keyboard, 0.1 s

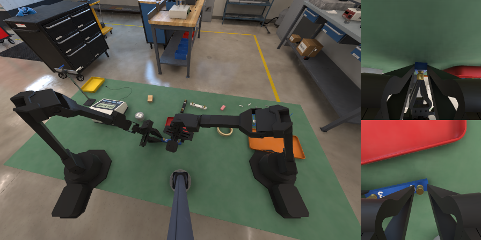R -8 626 294, 1 100 0, 95 -1 -31, 21. L -113 641 312, 82 56 -13, 16 -1 99, 19. Head 0 55. Camera 1508, 0 82 57, 100 0 0

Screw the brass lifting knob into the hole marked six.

R> a1 q13 L> x5
